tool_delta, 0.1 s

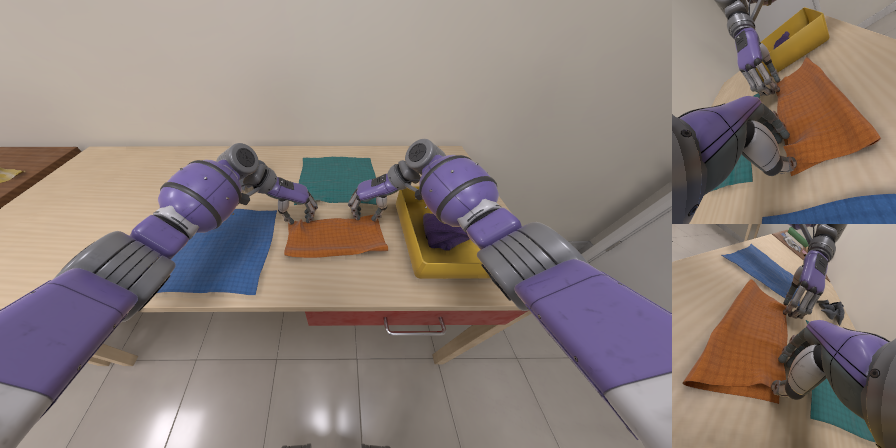R 88 466 450, -4 100 1, -98 -4 17, 31, tips 15 24 124, 21 70 125, 4 70 125, -13 71 121. L -104 467 440, 4 100 1, -98 4 -21, 32, tips 15 -23 124, 21 -70 125, 4 -70 125, -12 -71 122. Base. Head 0 48. Camera 1290, 0 74 67, 100 0 0

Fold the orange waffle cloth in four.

R501499492500500500501t500500500i500500500m500500500r500500500 L501502492500500500501t500500500m500500500r500500500 B500500500
